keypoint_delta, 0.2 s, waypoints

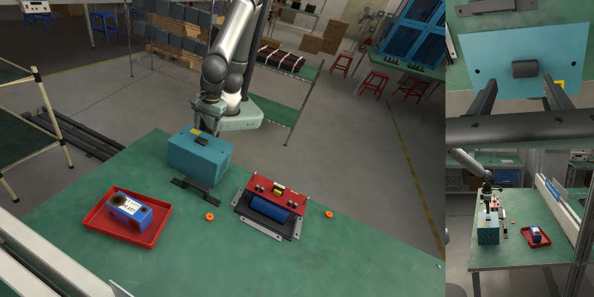R 16 456 657, 1 100 0, -90 1 44, 64. Base. Camera 662, 11 63 77, 98 -17 0

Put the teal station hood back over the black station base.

R492500505499500501499500501
